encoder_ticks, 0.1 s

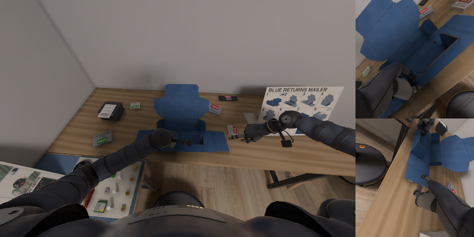R joints 54 79 -79 100 102 -52 -60, 414 -393 74, -7 -20 -98, 33 92 -21, 0, tips 30 83 88, 27 143 97, 5 40 64, -10 38 59, -21 38 54. L joints 27 22 -60 118 15 -93 55, 397 24 63, -19 1 -98, -96 20 18, 0, tips 17 -39 123, 20 -51 124, 5 -50 123, -12 -47 120, -27 -50 109. Torso joints 759. Base. Head -1 52. Camera 124 -1 663, 61 -1 -79, -1 -100 0
2657,2946,1147,3182,3204,1462,1367,0,30,83,88,27,143,97,5,40,64,-10,38,59,-21,38,54,2359,2301,1362,3388,2222,989,2672,0,17,-39,123,20,-51,124,5,-50,123,-12,-47,120,-27,-50,109,759,0,0,2048,2041,2642

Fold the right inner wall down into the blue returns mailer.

2619,2936,1140,3120,3242,1488,1282,0,30,83,87,28,143,97,5,40,64,-10,38,59,-20,38,55,2394,2276,1402,3354,2313,936,2646,0,20,-71,105,19,-31,114,5,-43,119,-12,-44,119,-27,-50,109,759,0,0,2048,2042,2642
